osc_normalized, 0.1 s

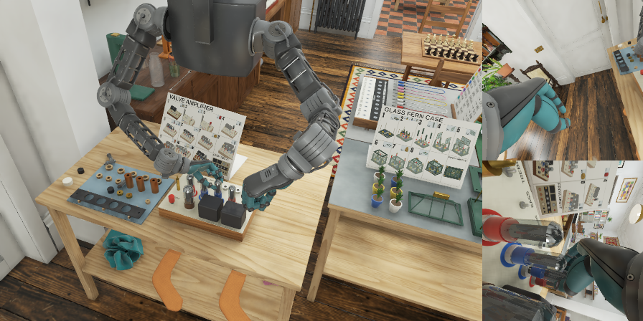R 294 115 966, 16 80 -58, -98 20 1, 22, tips 15 29 124, 23 66 125, 6 66 125, -10 44 56. L 652 371 1289, 2 -5 -100, -49 87 -5, 4, tips 15 -33 124, 16 -61 125, 7 -43 74, -10 -40 66. Base. Camera 1247 519 1936, -74 -24 -63, -33 94 3

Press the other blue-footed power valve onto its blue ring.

[0.001, -0.002, -0.006, 0.000, 0.000, 0.000, 0.85, 0.000, 0.000, 0.000, 0.000, 0.000, 0.000, 0.000, 0.000, 0.000, 0.000, 0.000, 0.000, 0.000, 0.000, 0.000, 0.000, 0.000, 0.000, 0.90, 0.000, 0.000, 0.000, 0.000, 0.000, 0.000, 0.000, 0.000, 0.000, 0.000, 0.000, 0.000, 0.000, 0.000, 0.000]
